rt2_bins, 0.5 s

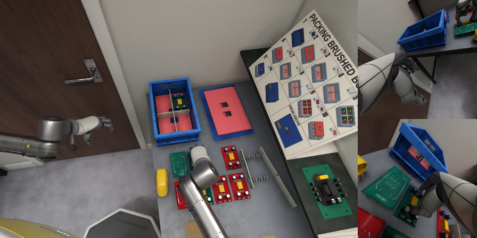R 501 -302 827, 8 -10 -99, 91 41 3, 19, tips 15 26 134, 17 75 135, 7 47 80, -11 44 71. L 478 122 900, -3 -5 -100, -88 47 0, 81, tips 11 -3 134, 25 -99 135, 7 -100 135, -12 -100 131. Base. Camera 187 -297 1766, 47 12 -88, 25 -97 0

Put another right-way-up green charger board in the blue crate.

0 128 128 124 128 128 128 255 128 140 124 129 115 124 128 128 125 128 128 126 128 128 128 128 128 128 56 128 128 128 128 128 128 128 128 128 128 128 128 128 128 128
